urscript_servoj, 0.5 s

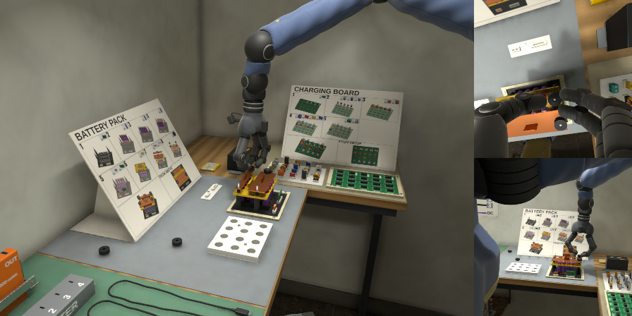R joints 120 51 -138 107 -60 12 -113, 729 -416 887, 1 4 -100, -28 -96 -5, 19, tips 0 -21 158, 15 20 160, -15 20 160. Torso joints 662. Base. Camera 459 615 1320, 27 -90 -35, -96 -30 1
servoj([2.1005, 0.8920, -2.4061, 1.8592, -1.0519, 0.2113, -1.9677])
rq_move(224)
set_thumb([0.000, -0.021, 0.158])
set_index([0.015, 0.020, 0.160])
set_middle([-0.015, 0.020, 0.160])
set_torso([0.662])
set_base([0.000, 0.000, 0.0000])

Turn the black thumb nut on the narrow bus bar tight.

servoj([2.1026, 0.8899, -2.4191, 1.8601, -1.0404, 0.2133, -2.8468])
set_torso([0.663])
set_base([0.000, 0.000, 0.0003])
